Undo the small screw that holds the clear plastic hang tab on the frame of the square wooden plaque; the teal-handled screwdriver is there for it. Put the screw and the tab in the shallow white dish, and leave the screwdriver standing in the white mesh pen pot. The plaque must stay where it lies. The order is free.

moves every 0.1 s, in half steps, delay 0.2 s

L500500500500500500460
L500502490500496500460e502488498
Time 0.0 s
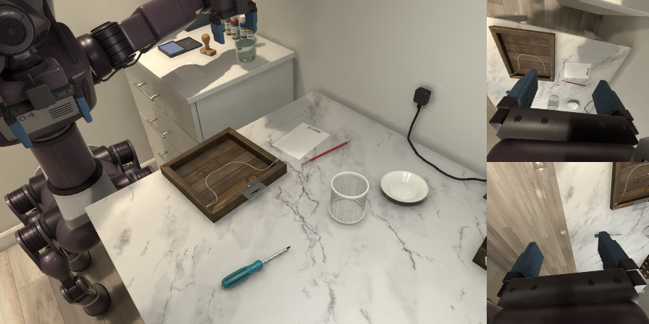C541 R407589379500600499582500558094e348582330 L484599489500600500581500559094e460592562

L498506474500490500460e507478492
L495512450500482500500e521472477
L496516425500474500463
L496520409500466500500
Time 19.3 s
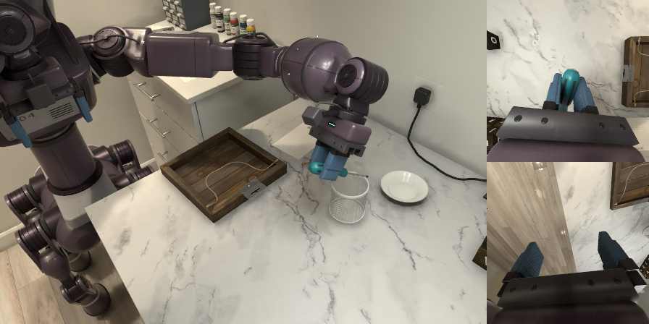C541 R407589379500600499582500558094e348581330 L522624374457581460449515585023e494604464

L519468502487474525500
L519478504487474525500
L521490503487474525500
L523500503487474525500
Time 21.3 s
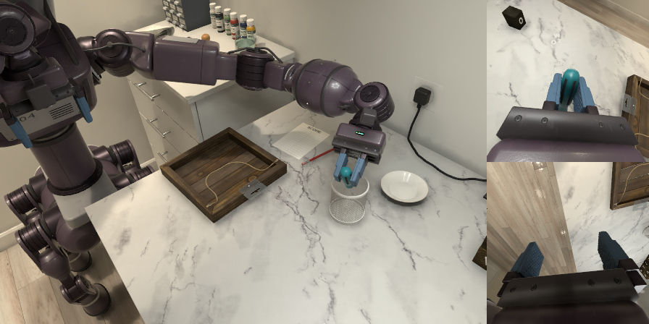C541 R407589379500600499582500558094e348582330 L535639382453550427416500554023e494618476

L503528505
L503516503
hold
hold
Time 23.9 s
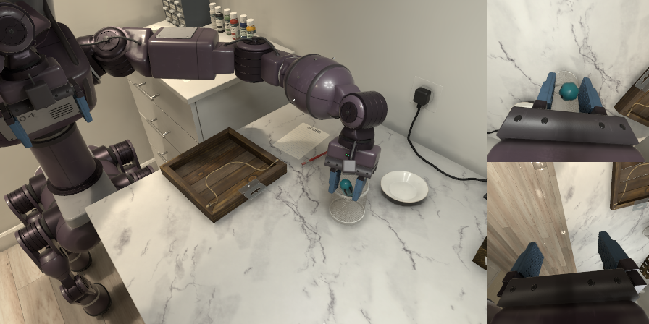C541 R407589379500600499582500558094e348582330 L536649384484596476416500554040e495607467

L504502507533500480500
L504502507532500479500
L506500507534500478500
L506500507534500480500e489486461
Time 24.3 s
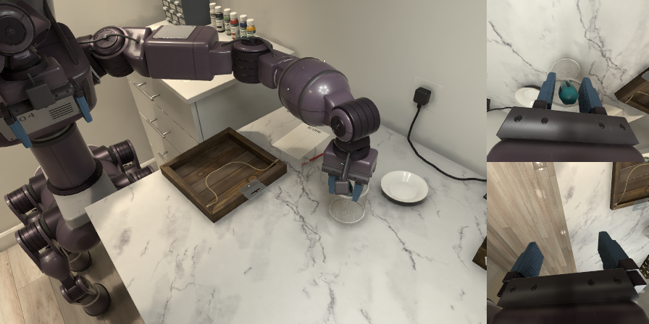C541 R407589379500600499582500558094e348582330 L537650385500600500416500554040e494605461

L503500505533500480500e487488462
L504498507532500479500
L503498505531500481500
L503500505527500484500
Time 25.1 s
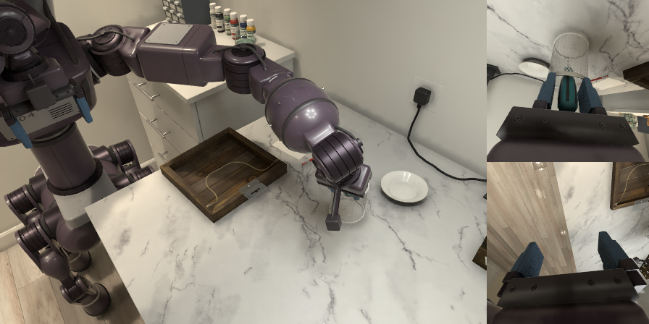C541 R407589379500600499582500558094e348582331 L539650388526587542416500554040e489602447

L500504500
hold
L500500500
L500502500
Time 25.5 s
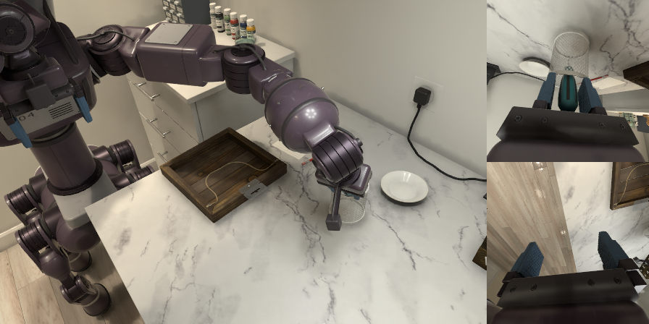C541 R407589379500600499582500558094e348581331 L539650388527587542416500554040e489602447

hold
hold
hold
hold
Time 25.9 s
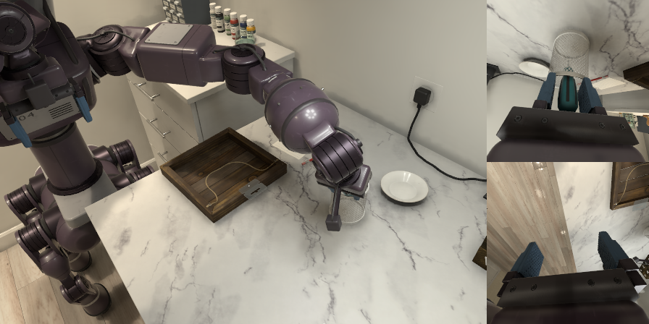C541 R407589379500600499582500558094e348581331 L539650388526587542416500554040e489603447

L498498500511510502500
L498500498520526508500
L499500496526552525500
L500500498527570539500
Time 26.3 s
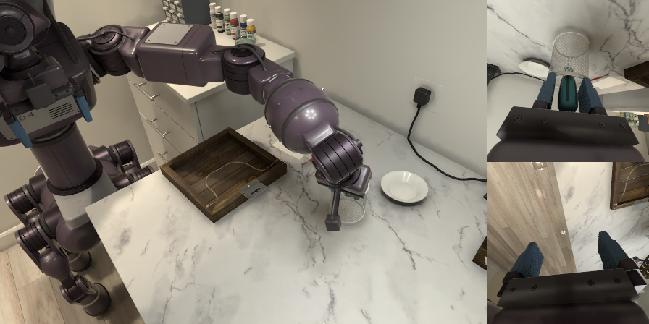C541 R407589379500600499582500558094e348581331 L539650388527586543417498556040e489603446

L500500500519550529500
L500500500506520509500
hold
L500500502500500500460
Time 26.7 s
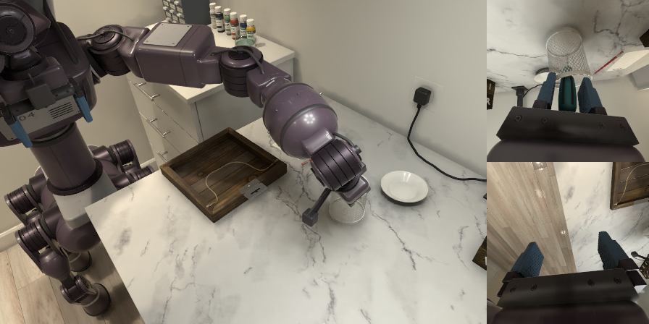C541 R407589379500600499582500558094e348581331 L539650387528584547448472581040e488602444

L500500500
hold
hold
hold
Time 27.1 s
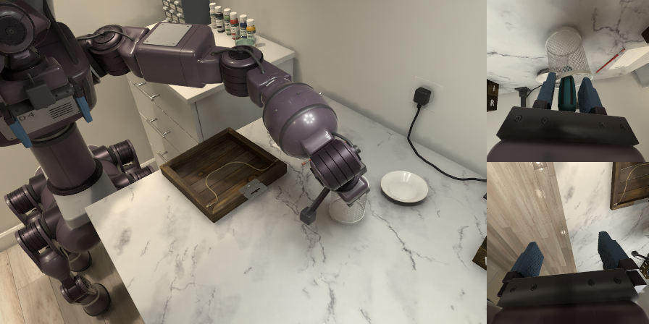C541 R407589379500600499582500558094e348581331 L539650387529583547449472581040e488602444

hold
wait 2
L500498500
L498484500498504502500e506484509
L498464500495510505500e511474520
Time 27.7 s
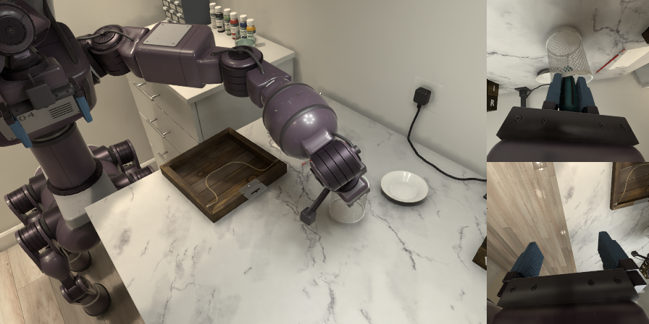C541 R407589379500600499582500558094e348581331 L539650387529583547449472581024e488602444

L497438503492516508500e513464532
L495418503488520511500e513456538
L492402502487526513500
L492398502485528516500
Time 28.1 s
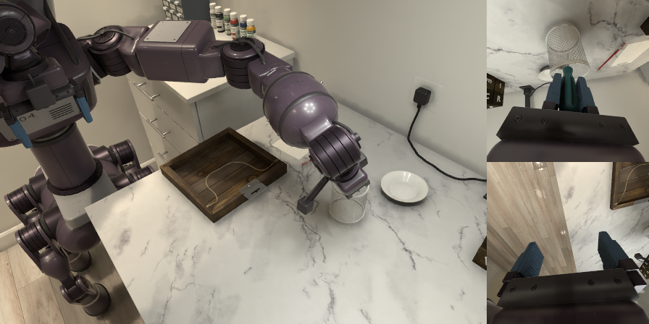C541 R407589379500600499582500558094e348581330 L538643387529586542456473586024e490598448

L492396502485528516500
L493394504487528515500
L487402505487530515500
L481420508489530515500e502464528
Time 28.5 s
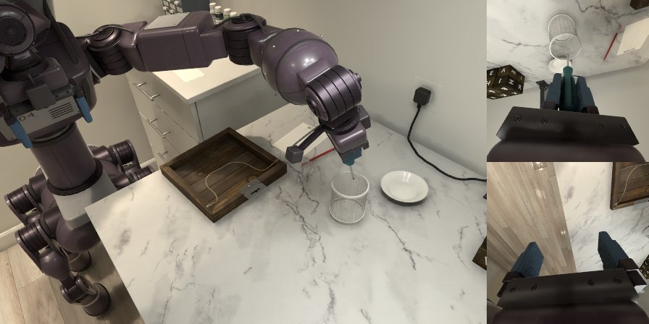C541 R407589379500600499582500558094e348581331 L537621388526593527477479595024e492588456

L470450513491532514500
L459476519493534514500
L450490525495534515500
L448496526497534515500
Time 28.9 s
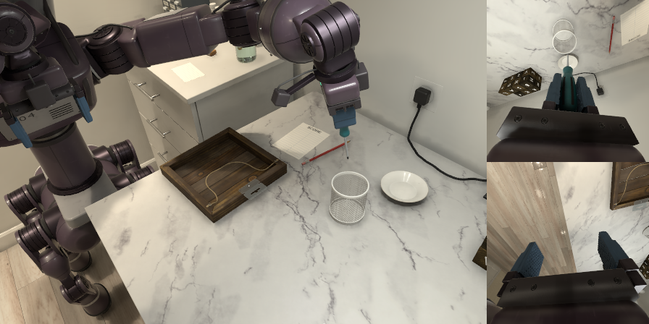C541 R407589379500600499582500558094e348582330 L532604390520597513502486599024e493581463

L446498524497536515500
L446502524497536515500
L448504526497536515500
L446510526497536513500
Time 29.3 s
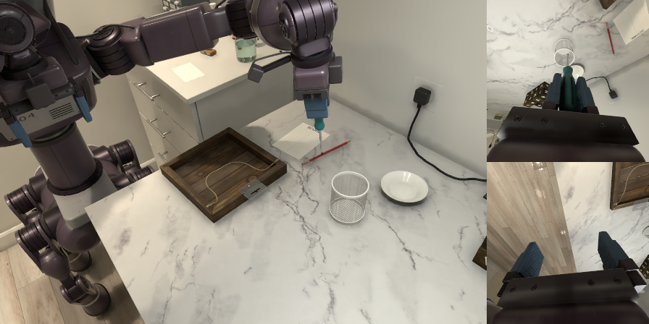C541 R407589379500600499582500558094e348582330 L521602395513599506529491595024e494581474

L448518526498538511500
L450524525498538511500
L450532525500538508500e497498544
L450538525499538504500
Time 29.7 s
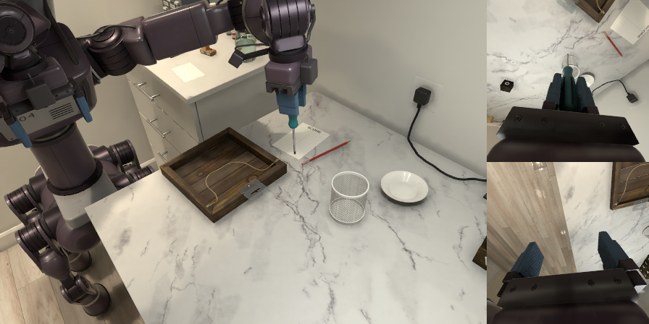C541 R407589379500600499582500558094e348582330 L510604401505600501555497584024e495581484

L452544525500538502500
L456552524500538502500
L456556524500538502500
L454554525500538502500
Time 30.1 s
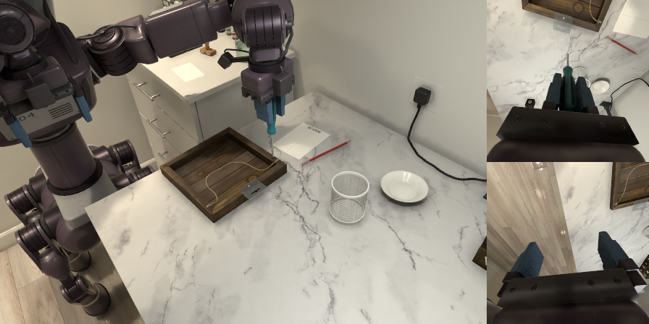C541 R407589379500600499582500558094e348581331 L499612406501600500576499564024e494581493

L455556526500538500500
L458558524502534500500
L467550518502526500500
L476534512500524500500
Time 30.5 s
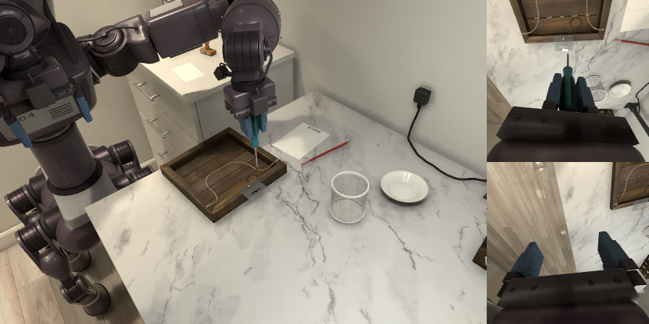C541 R407589379500600499582500558094e348581331 L490624412500600500592500540024e493582499

L487516507500552500500
L497504503500586500500
L500502500500602502500e500498498
L500500500500606500500
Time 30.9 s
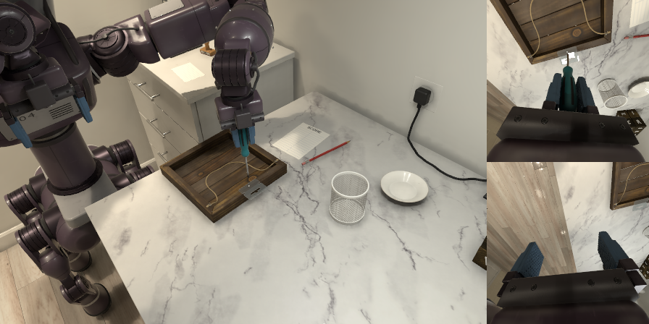C541 R407589379500600499582500558094e348581331 L484632415501600500599499513024e493583502

L500498500500608500500
L500498500502608500500
L500500500502606500500
L500500500500606498500e499494504
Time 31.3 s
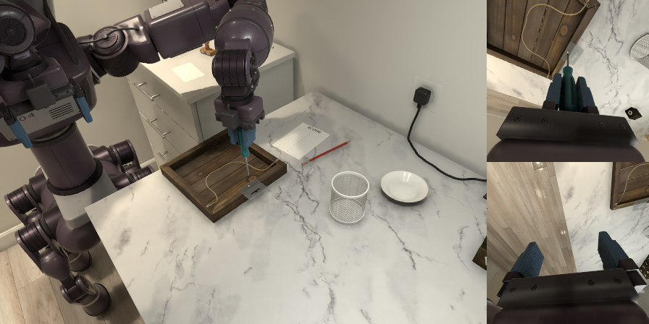C541 R407589379500600499582500558094e348581330 L484632415500600500579500439024e493583502

L500500500500606500500
L500498500500606500500
L500502500500608500500
L500500500500608500500
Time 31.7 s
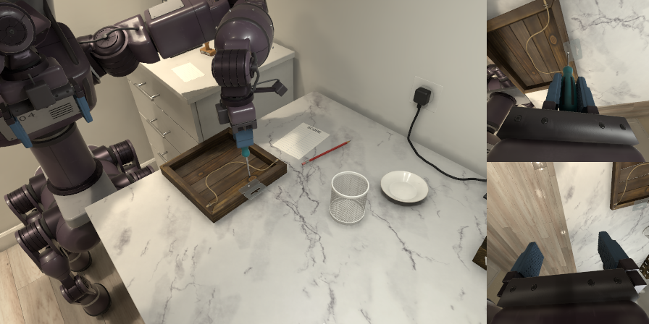C541 R407589379500600499582500558094e348581331 L484632415500600500512500401024e493583502

L500498500500608500500
L500500500500606500500
L500500500500606500500e500498498
L500500500500600500500
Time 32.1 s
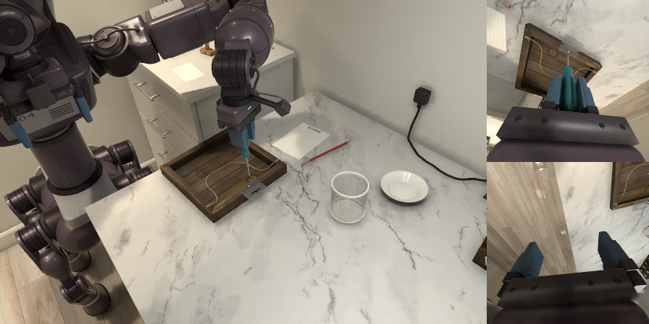C541 R407589379500600499582500558094e348581331 L484632415500600500436500423024e493584502

L500498500500564500500
hold
hold
L500500500500500500500
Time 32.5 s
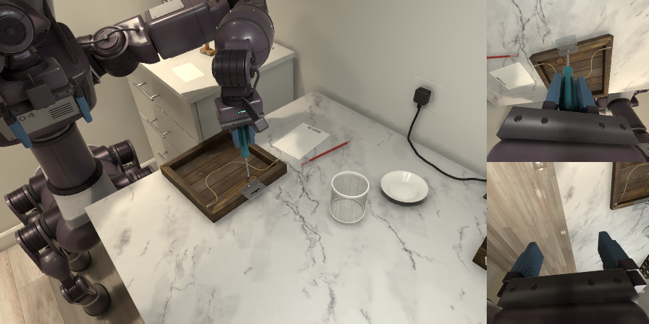C541 R407589379500600499582500558094e348581331 L484632415500600500402500479024e493584502

hold
L500502500
L499510496
L499520494
L497520497
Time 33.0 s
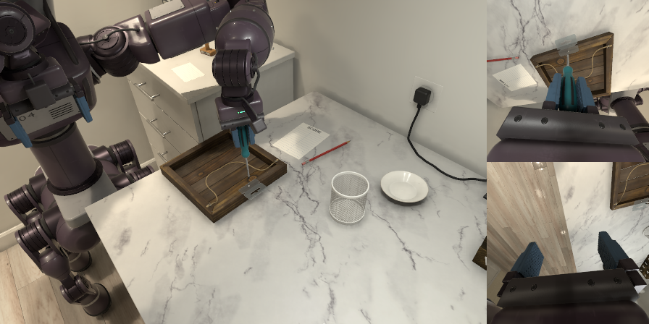C541 R407589379500600499582500558094e348581331 L484632415500600500402500480024e493584502

L498516502
L497514505
L497512505
L498508502
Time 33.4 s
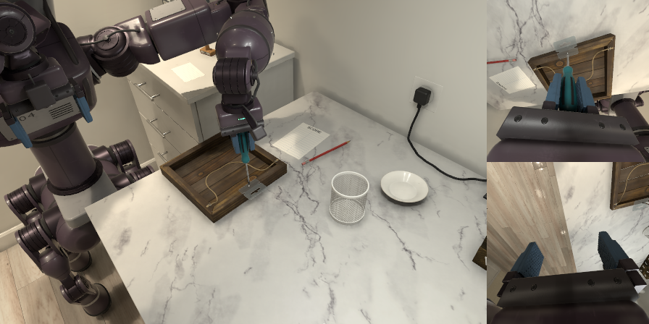C541 R407589379500600499582500558094e348581331 L484636415500600500402500480024e494586501

hold
hold
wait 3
L500496500
hold
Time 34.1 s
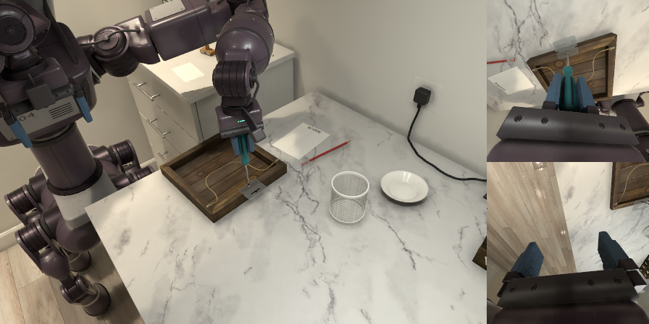C541 R407589379500600499582500558094e348581331 L484638415500600500402500480024e493586502

hold
hold
L500496500
L500492500
L500494498
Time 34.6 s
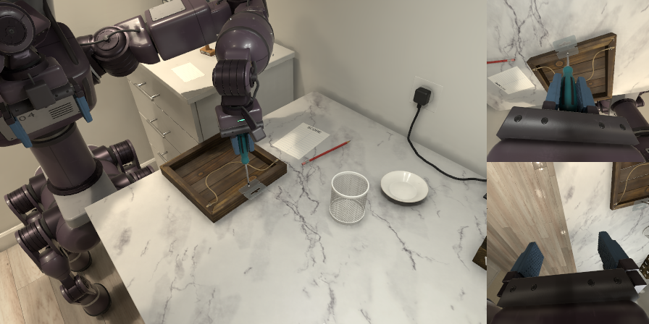C541 R407589379500600499582500558094e348581331 L484637415500600500402500480024e493586502

hold
L502502498
L502504500
L500508500
